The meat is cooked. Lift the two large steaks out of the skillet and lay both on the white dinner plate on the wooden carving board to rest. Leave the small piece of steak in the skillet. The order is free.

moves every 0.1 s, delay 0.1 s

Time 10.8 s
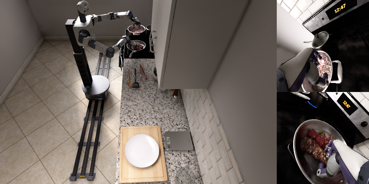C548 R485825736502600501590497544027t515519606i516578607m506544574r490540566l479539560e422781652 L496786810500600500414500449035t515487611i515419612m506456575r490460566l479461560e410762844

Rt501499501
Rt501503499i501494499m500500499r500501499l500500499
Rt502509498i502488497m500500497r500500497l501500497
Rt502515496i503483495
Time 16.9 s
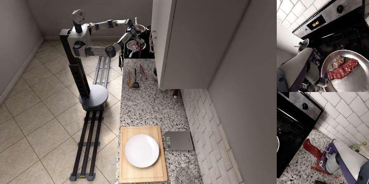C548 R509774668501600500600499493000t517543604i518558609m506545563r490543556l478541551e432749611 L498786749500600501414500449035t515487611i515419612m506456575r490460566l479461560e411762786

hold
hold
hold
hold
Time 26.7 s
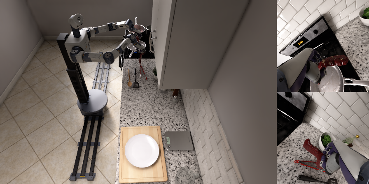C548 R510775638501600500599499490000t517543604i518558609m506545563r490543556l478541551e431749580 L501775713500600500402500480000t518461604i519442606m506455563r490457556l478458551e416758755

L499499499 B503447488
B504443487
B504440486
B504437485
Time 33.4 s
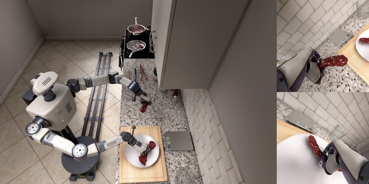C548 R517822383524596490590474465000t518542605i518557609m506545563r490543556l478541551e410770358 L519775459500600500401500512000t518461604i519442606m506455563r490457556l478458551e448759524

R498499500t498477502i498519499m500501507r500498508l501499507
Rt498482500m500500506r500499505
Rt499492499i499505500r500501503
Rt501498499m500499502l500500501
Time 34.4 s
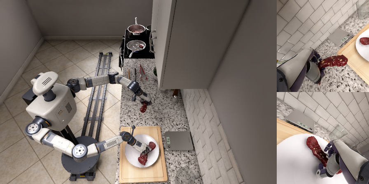C548 R516822383524597491590474465029t516516607i516578608m506543574r490540566l479539560e409770357 L519775459500600500401500512000t518461604i519442606m506455563r490457556l478458551e448758524

R497490503
R497492502
R497494501
R498494500
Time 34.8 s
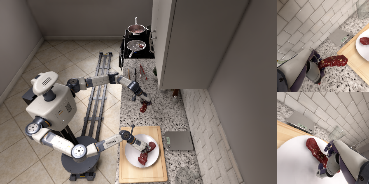C548 R515818384524597491590474465029t516516607i516578608m506543574r490540566l479539560e409768356 L519775459500600500401500512000t518461604i519442606m506455563r490457556l478458551e448758524

R499491500
R500486500
R500479500
R499473500
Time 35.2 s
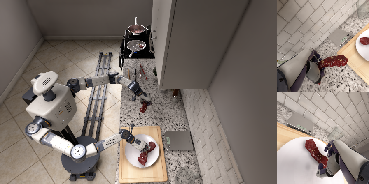C548 R515815384524597491590474465029t516516607i516578608m506543574r490540566l479539560e409766355 L519775459500600500401500512000t518461604i519442606m506455563r490457556l478458551e448758524

R499464500
R498457498
R490456489501500501500 L499500495
R479461479501499502500 L497501489500501499500
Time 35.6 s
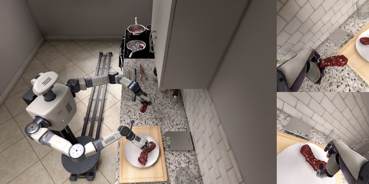C548 R515801384524596491590474465029t516516607i516578608m506543574r490540566l479539560e409759353 L519775459500600500401500512000t518461604i519442606m506455563r490457556l478458551e448758524

R469470467502499504500 L495503477500501498500
R463480461502499505500 L494505466500502496500
R461488458502500505500e470496456 L492507456499503495500
R461490459502500505500e468499460 L491509451499503495500
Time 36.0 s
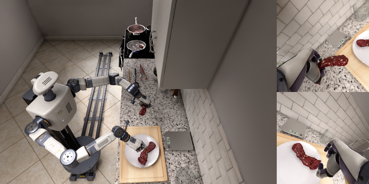C548 R504789373521598493591478466029t516516607i516578608m506543574r490540566l479539560e401753338 L518776451503600500401503514000t518461604i519442606m506455563r490457556l478458551e450760520

R461490459502500505500 L491510448499503495500
R461489460502499505500 L491510447499503495500e507503467
R461489459502499506500 L490509446499503495500e505502468
R461490459502499506500 L490508447499503495500
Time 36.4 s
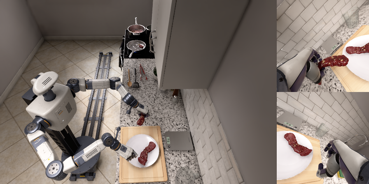C548 R488784357515599495593484465029t516516607i516578608m506543574r490540566l479539560e388752323 L515780431510599498402510518000t518461604i519442606m506455563r490457556l478458551e452762508

R461489459502500505500 L490509447498504495500
R461489459502500505500 L491510447498503494500
R461488459501499505500 L490510447499503494500
R462490460501499505500 L490509448499503495500
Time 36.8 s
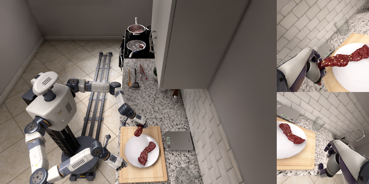C548 R472780341508600498594492466029t516516607i516578608m506543574r490540566l479539560e372750312 L511784409517598496404517522000t518461604i519442606m506455563r490457556l478458551e453764493

R465491464502500504500 L491507454499503495500e497500466
R470492469502500504500 L493506461499503496500
R479494479 L496504473499502497500
R487495487500500502500 L497503483499501498500
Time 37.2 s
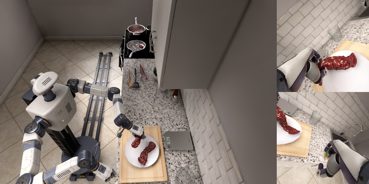C548 R457776326502600500594498466029t516516607i516578608m506543574r490540566l479539560e357749306 L508787390523597494406524526000t518461604i519442606m506455563r490457556l478458551e452764479

L499501493
R498499499500500501500
hold
hold
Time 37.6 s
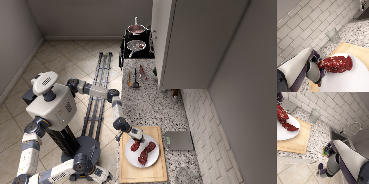C548 R454775323501600500594500466029t516516607i516578608m506543574r490540566l479539560e354749305 L507788386525597493407526527000t518461604i519442606m506455563r490457556l478458551e451765475

R500500499
hold
hold
L500504501500501500500
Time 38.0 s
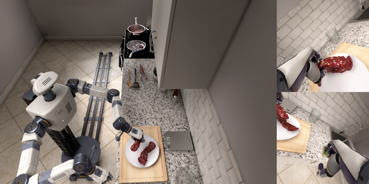C548 R454775322500600500594500466029t516516607i516578608m506543574r490540566l479539560e354749305 L507788386525597493407526527000t518461604i519442606m506455563r490457556l478458551e451765475

L501510502500503500500
L502520503500505500500
L503529503500507500500
L502535502500507500500
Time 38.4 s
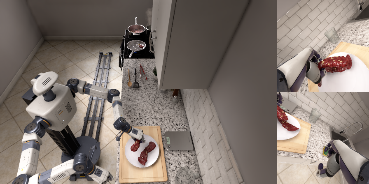C548 R454775322500600500594500466029t516516607i516578608m506543574r490540566l479539560e354749305 L507792386525597492408526530000t518461604i519442606m506455563r490457556l478458551e451767477

L500536500500507500500e498516509
L496535498e497515505
L494534497e496515501
L493529497
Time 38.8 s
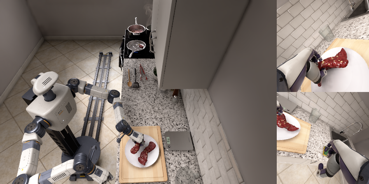C548 R454775322500600500594500466029t516516607i516578608m506543574r490540566l479539560e354749305 L508806386524597490411526538000t518461604i519442606m506455563r490457556l478458551e451774480

L493525497
L492522499
L491519501
L492516502
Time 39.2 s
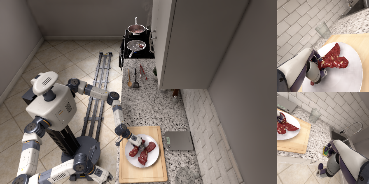C548 R454775322500600500594500466029t516516607i516578608m506543574r490540566l479539560e354749305 L505817385524597490411526538000t518461604i519442606m506455563r490457556l478458551e449780480

L494512501
L497507501t500494497i501505496m500501502r500501502l500501501
L498502501t499510502i499491500m500502507r500502506l501501503
L499499502t497520503i497481501m500501507l501503506
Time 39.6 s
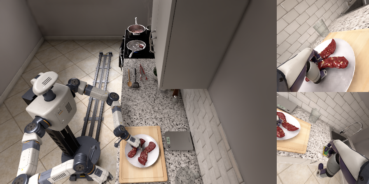C548 R454775322500600500594500466029t516516607i516578608m506543574r490540566l479539560e354749305 L502822385524597490411526538000t518461604i519442606m506455563r490458556l478458551e448783481

L498498502t497521502i497481501m500500507l501502507
Lt497517500i498487501m500499508r500500502
Lt499511498i500496500m500500505r500500502
Lt500507498r500500502
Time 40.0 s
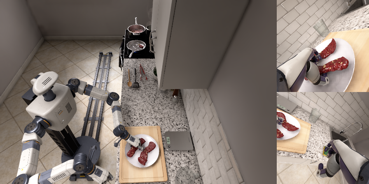C548 R454775322500600500594500466029t516516607i516578608m506543574r490540566l479539560e354749305 L502822386524597490411526538029t515483608i516422608m506456572r490459562l479461558e448783482

Lt500504498i500501500r500500502l500500501
Lt500502498r500500502
L499497500t501501497r500500502
L497492501t501500497
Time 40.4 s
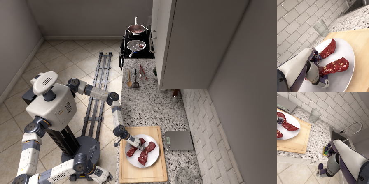C548 R454775322500600500594500466029t516516607i516578608m506543574r490540566l479539560e354749305 L502822386524597490411526538034t515488608i516422608m506456575r490460565l479461560e448783482

L496490502t501500497
L497491502t500500497
L498493501t500500497
L498494501
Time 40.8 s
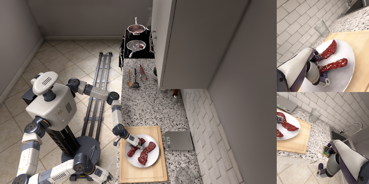C548 R454775322500600500594500466029t516516607i516578608m506543574r490540566l479539560e354749305 L500818387524597490411526538031t516485607i516422608m506456575r490460566l479461560e448782483

L498493501e502494502
L499490501t500502498e503492502
L500484500t500501499
L500479500t500501500
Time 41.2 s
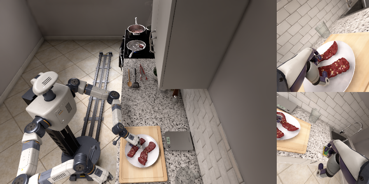C548 R454775322500600500594500466029t516516607i516578608m506543574r490540566l479539560e354749305 L500815387524597490411526538029t516483607i516422608m506456575r490460566l479461560e449780483

L500470500
L500463500
L498457505
L493453512e507476509
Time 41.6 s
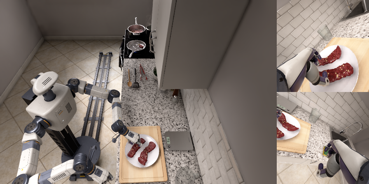C548 R454775322500600500594500466029t516516607i516578608m506543574r490540566l479539560e354749305 L500804387524597490411526538030t516484607i516422608m506456575r490460566l479461560e451775483

L488453521
L484456526
L483461529
L484467527
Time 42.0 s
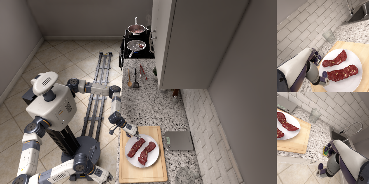C548 R454775322500600500594500466029t516516607i516578608m506543574r490540566l479539560e354749305 L496786394524596490411526538030t516484607i516422608m506456575r490460566l479461560e453767489

L488475521
L492483514
L495491507
L498497503
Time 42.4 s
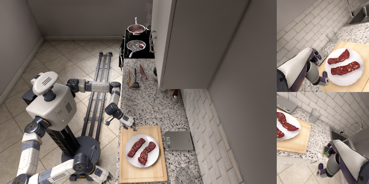C548 R453775322500600500594500466029t516516607i516578608m506543574r490540566l479539560e354749305 L490775403524596490411526538030t516484607i516422608m506456575r490460566l479461560e454763496

hold
hold
hold
L500500500
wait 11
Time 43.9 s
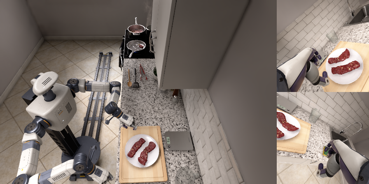C548 R454775322500600500594500466029t516516607i516578608m506543574r490540566l479539560e354749305 L490774404524597490411526538030t516484607i516422608m506456575r490460566l479461560e454763497

hold
hold
hold
hold
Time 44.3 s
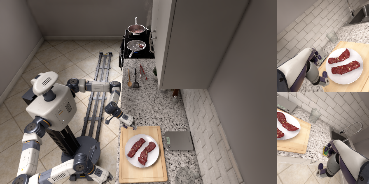C548 R454775322500600500594500466029t516516607i516578608m506543574r490540566l479539560e354749305 L490774404524597490411526538030t516484607i516422608m506456575r490460566l479461560e454763497

done
